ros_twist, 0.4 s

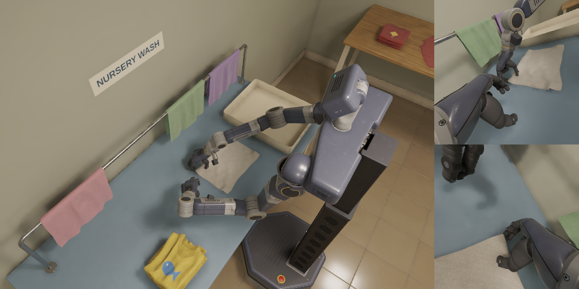R 565 130 818, -5 -4 -100, 79 62 -7, 47, tips 15 16 124, 24 78 125, 6 78 125, -10 41 66, -21 40 59. L 461 282 892, -1 -33 -95, -67 70 -24, 57, tips 15 -11 124, 24 -83 125, 6 -83 125, -10 -40 66, -21 -39 60. Base. Camera -19 852 2218, 34 -51 -79, -81 -58 3

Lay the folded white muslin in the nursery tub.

right_twist: {linear: {x: 0.000, y: 0.000, z: 0.000}, angular: {x: 0.00, y: 0.00, z: 0.00}}
right_gripper: {position: 0.033}
right_thumb: {thumb_x: 0.000, thumb_y: 0.006, thumb_z: 0.000}
right_index: {index_x: 0.000, index_y: -0.015, index_z: 0.000}
right_middle: {middle_x: 0.000, middle_y: -0.015, middle_z: 0.000}
right_ring: {ring_x: 0.000, ring_y: 0.000, ring_z: 0.000}
right_little: {little_x: 0.000, little_y: 0.000, little_z: 0.000}
left_twist: {linear: {x: 0.000, y: 0.000, z: 0.000}, angular: {x: 0.00, y: 0.00, z: 0.00}}
left_gripper: {position: 0.057}
left_thumb: {thumb_x: 0.000, thumb_y: 0.000, thumb_z: 0.000}
left_index: {index_x: 0.000, index_y: 0.000, index_z: 0.000}
left_middle: {middle_x: 0.000, middle_y: 0.000, middle_z: 0.000}
left_ring: {ring_x: 0.000, ring_y: 0.000, ring_z: 0.000}
left_little: {little_x: 0.000, little_y: 0.000, little_z: 0.000}
cmd_vel: {linear: {x: 0.000, y: 0.000}, angular: {z: 0.000}}
